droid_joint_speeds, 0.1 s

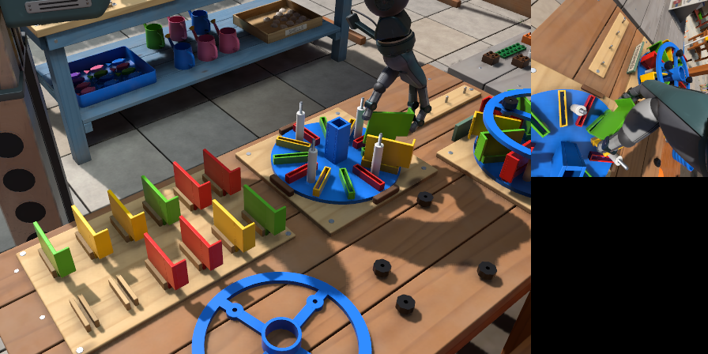R joints 33 66 64 32 -38, 610 -366 89, -37 -20 -91, 93 -2 -38, 86, tips 15 -2 125, 21 100 125, 4 98 125. Torso joints 724. Base. Camera 128 -1149 680, 22 74 -64, 96 -29 0

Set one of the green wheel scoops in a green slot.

[0.01, 0.03, 0.00, -0.06, 0.02, 0.26, 0.000, 0.000, 0.000, 0.000, 0.000, 0.000, 0.000, 0.000, 0.000, 0.000, 0.000, 0.000, 0.00]
